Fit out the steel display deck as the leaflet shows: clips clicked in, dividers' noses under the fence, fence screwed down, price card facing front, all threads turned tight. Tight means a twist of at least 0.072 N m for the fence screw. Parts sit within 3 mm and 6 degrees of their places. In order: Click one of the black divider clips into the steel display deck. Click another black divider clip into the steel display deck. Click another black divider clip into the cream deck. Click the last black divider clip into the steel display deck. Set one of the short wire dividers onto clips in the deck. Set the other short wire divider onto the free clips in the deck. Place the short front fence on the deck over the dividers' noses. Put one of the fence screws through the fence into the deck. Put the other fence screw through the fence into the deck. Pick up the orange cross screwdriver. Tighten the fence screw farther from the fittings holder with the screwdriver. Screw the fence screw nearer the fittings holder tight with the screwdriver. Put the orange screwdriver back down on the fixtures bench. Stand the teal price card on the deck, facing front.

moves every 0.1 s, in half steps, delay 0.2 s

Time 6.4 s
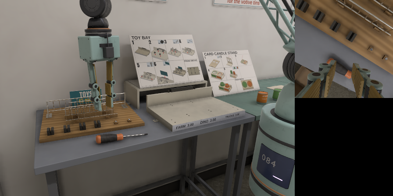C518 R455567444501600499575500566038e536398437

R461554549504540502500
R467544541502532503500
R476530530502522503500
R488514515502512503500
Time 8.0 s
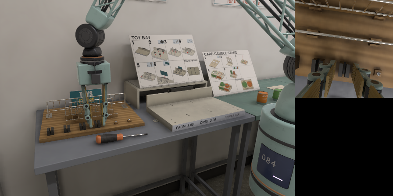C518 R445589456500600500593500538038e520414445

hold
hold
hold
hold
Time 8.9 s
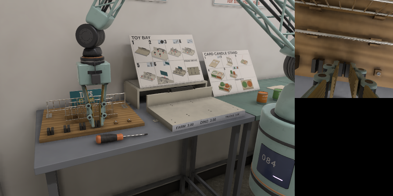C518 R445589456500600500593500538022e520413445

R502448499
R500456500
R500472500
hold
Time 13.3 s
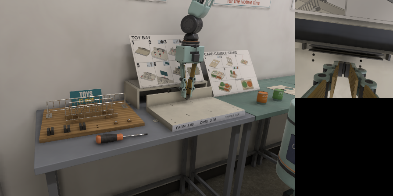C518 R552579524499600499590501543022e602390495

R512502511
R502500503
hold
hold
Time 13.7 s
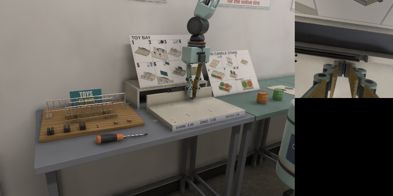C518 R558579529499600500590501544022e603390497

hold
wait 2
R498500501
hold
hold
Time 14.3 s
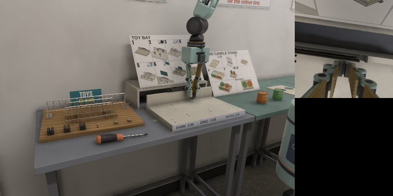C518 R558579529500600500590500544022e603390497

hold
R500512500
R502524499
R501528497
R501524497
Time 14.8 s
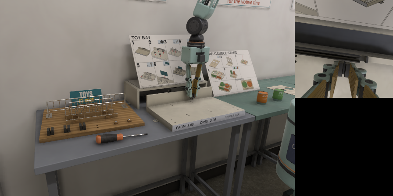C518 R558581529500600500590500544022e601392498

R500522500
R500524500
R500524500
R500530500
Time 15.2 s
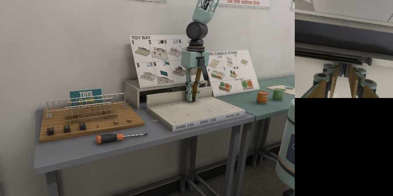C518 R558586528500600500590500544022e599394500

R500532500
R500530500
R500516500
R500500500
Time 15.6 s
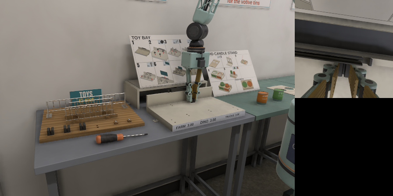C518 R558586528500600500590500544022e598394500

R500496500
hold
hold
R500496500500500500515
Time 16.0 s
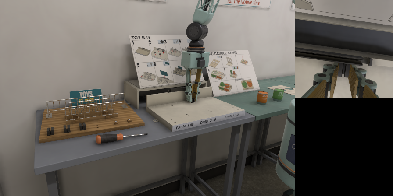C518 R558586528500600500590500544022e599394500

hold
hold
hold
hold
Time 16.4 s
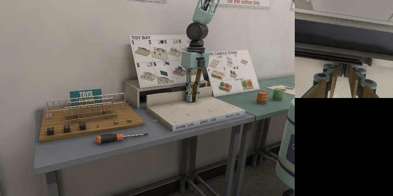C518 R558586528500600500590500544023e599394500

hold
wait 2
R500490500
R497476499
R487462492
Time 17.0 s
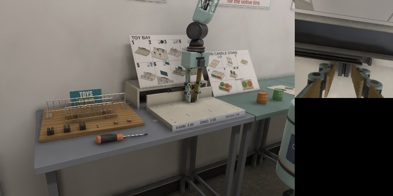C518 R558585528500600500590500544038e599393499

R471460481
R445470467
R423482455499502498500
R410492446
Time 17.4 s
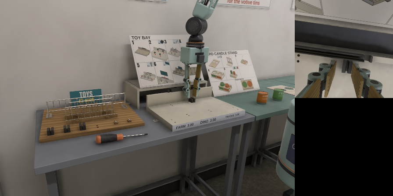C518 R554578526499600501590500544038e601390493

R405496442
R404498441
R403500442498502504500
R403500442
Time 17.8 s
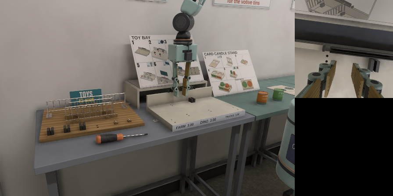C518 R536576515501600501590498543038e591393485

R404502441
R404506441
R405504442498502504500
R403504442
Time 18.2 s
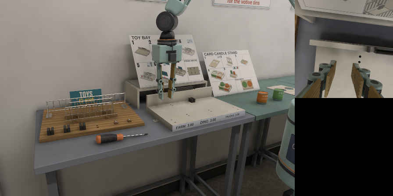C518 R518576504502600501591498542038e584397479

R403506442
R403506442
R403506442498502504500
R404506441
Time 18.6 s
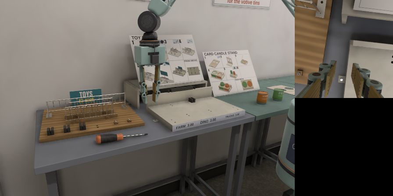C518 R498576492502600501591498541038e573403472

R404506441
R405504442
R404506443
R407508446498502504500
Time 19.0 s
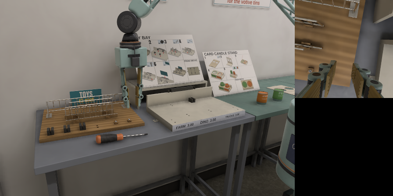C518 R478577479502600500592498540038e562412465

R414510448
R418510451
R419510452499502506500
R422510453
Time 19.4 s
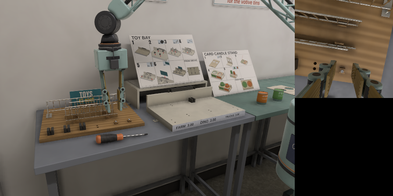C518 R460578468502600500592498539038e551422459

R422512453
R424512456
R430512458
R448508467499502503500
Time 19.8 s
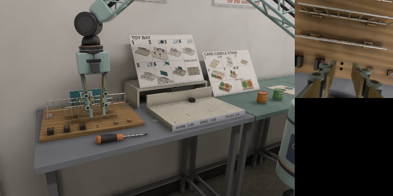C518 R441580457502600500592498538038e540436452

R465504480
R483502492
R494502499
hold
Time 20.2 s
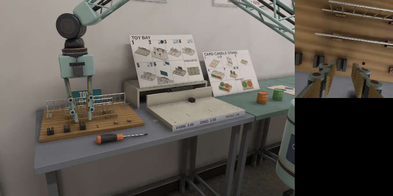C518 R432581451502600500593498538038e536443449

hold
R501520502499500503500
R501542502499500503500
R501546502
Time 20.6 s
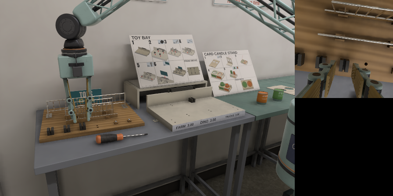C518 R431581451501600500593499538038e536443449

R500530500
R500510500
hold
hold
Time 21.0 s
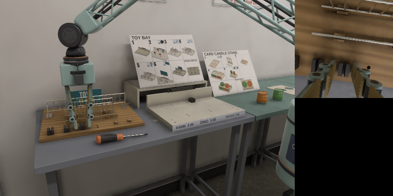C518 R431589451500600500593500538038e534446449

R500498500500500500462
hold
hold
hold
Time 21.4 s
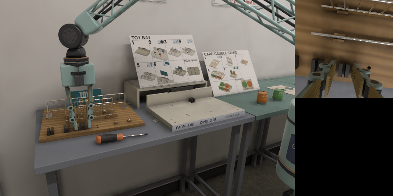C518 R431589451500600500593500538037e534446449

hold
hold
hold
hold
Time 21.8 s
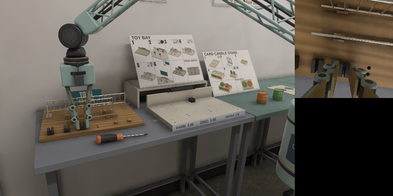C518 R431589451500600500593500538022e534446449

R500490500
R503476501
R514460503
R530454509
R558462520
R582476528500498500500
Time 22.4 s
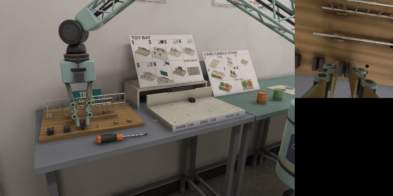C518 R432585451499600500593501538022e536443449

R600486533
R606488534
R608492535
R607492533500498493500
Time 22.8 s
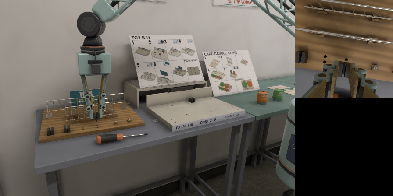C518 R448579456497600500592503539022e547427452

R608494535
R607496536
R608500535501498494500
R608500535
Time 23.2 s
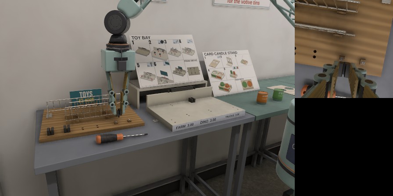C518 R473578464497600499592503539022e562411457

R608498535
R607498536
R607500536501498494500
R606500534
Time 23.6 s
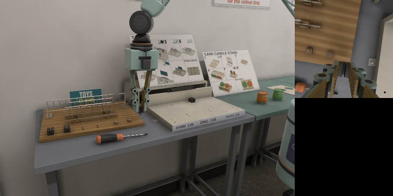C518 R496577471497600500592503540022e574401462

R607500533
R608500535
R607500536499498496500
R604500535
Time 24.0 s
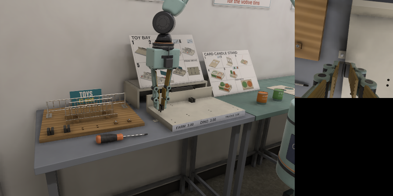C518 R518577478497600500591502541022e585393466

R603500533501498494500
R598502529
R592504528
R588506529
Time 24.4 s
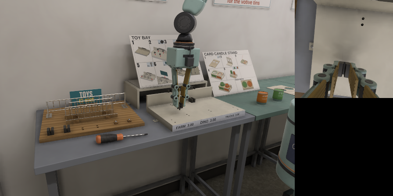C518 R537577484497600499591503542022e593389470

R586506530501498494500
R586506530
R582506528
R578506525501498497500
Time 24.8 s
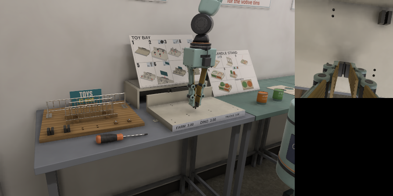C518 R558578491498600499590502543022e603384476

R558504520
R538502514
R516502506
R504502502
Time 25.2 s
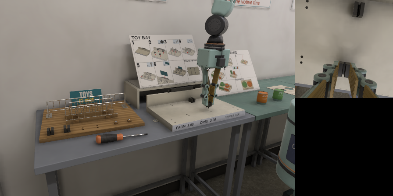C518 R572579495498600499590502544022e607383479

hold
hold
R498512501
R500524500
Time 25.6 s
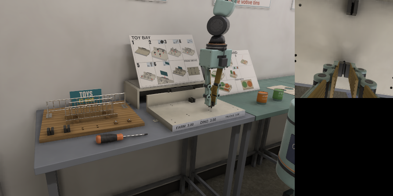C518 R574579496500600500590500544022e608383480

R500528500
R502524499
R500522500
R500524500
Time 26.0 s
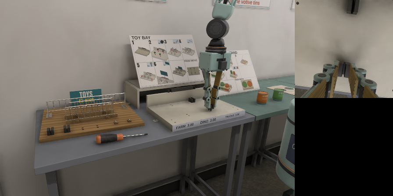C518 R574583496500600499590500544022e603385482

R500524500
R500530500
R500532500
R500530500
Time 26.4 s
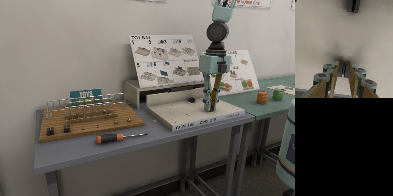C518 R574586496500600499590501544022e601387483

R500514500
R500500500
R500496500
hold
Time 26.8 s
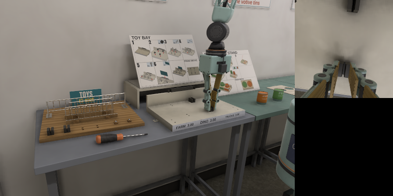C518 R574586496500600500590500544022e601387483

hold
R500496500500500500515
hold
hold
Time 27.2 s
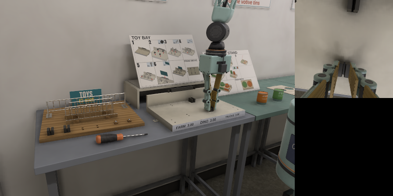C518 R574586496500600500590500544022e601387483

hold
hold
hold
R500488500
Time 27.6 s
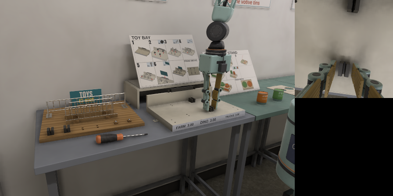C518 R574585496500600500590500544038e601387483

R497476499
R485462495
R465460490
R435468480
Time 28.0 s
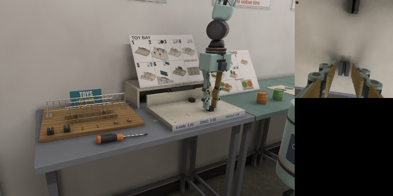C518 R574582496500600499590500544038e606384480

R412484471500502500500
R394494466
R392496463
R391498464498500501500
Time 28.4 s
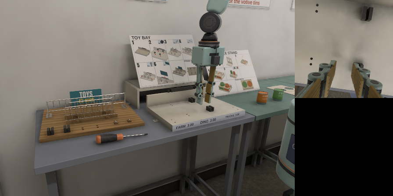C518 R562576492500600500590500543038e605383475

R389498465
R389500465498502504500
R391502464
R391504464
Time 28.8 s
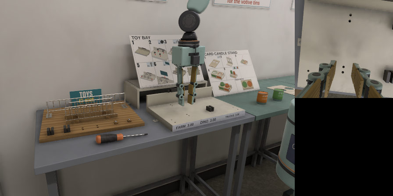C518 R536575484502600501590498543038e591390468

R389504465
R388506463498502504500
R389506465
R389506465
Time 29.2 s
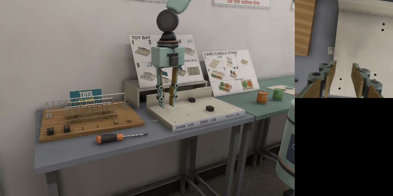C518 R517576477502600500591498542038e582395464

R392504465
R391506464499502506500
R389506465
R389506465
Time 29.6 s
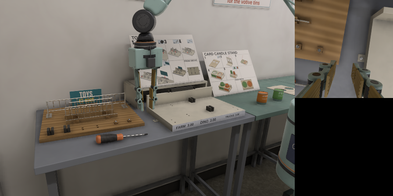C518 R491576469502600500591498541038e567406459

R389506465
R392506465
R393506464499502506500
R398508468
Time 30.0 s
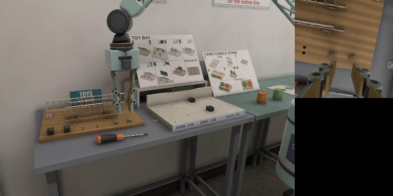C518 R471577463502600500592498540038e558415456

R402510471
R407512470
R409510471499502506500
R410510472
